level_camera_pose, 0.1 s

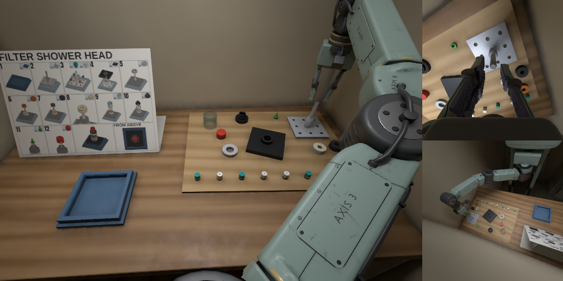R 333 324 547, 0 100 0, 91 0 -41, 26. Base. Head -3 43. Camera 465, 0 69 73, 100 0 0
R583581387500600500591500459026 B500500500 E500500

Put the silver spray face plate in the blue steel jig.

R584587387
